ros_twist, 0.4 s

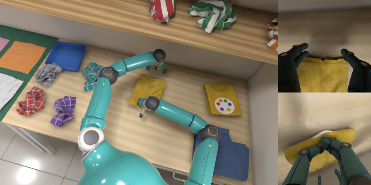R 485 192 801, 31 35 -88, -24 93 29, 0, tips 0 2 142, 12 1 144, -12 1 145. L 732 252 844, 32 12 -94, 24 -97 -5, 87, tips 0 53 146, 12 -51 147, -12 -52 147. Base. Camera -38 -49 1842, 47 25 -84, 55 -83 6

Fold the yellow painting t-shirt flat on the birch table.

right_twist: {linear: {x: 0.000, y: 0.000, z: 0.000}, angular: {x: 0.00, y: 0.00, z: 0.00}}
right_gripper: {position: 0.000}
right_thumb: {thumb_x: 0.000, thumb_y: 0.000, thumb_z: 0.000}
right_index: {index_x: 0.000, index_y: 0.000, index_z: 0.000}
right_middle: {middle_x: 0.000, middle_y: 0.000, middle_z: 0.000}
left_twist: {linear: {x: -0.025, y: -0.014, z: 0.045}, angular: {x: -0.03, y: 0.05, z: 0.00}}
left_gripper: {position: 0.078}
left_thumb: {thumb_x: 0.000, thumb_y: -0.017, thumb_z: 0.000}
left_index: {index_x: 0.000, index_y: 0.011, index_z: 0.000}
left_middle: {middle_x: 0.000, middle_y: 0.014, middle_z: 0.000}
cmd_vel: {linear: {x: 0.000, y: 0.000}, angular: {z: 0.000}}
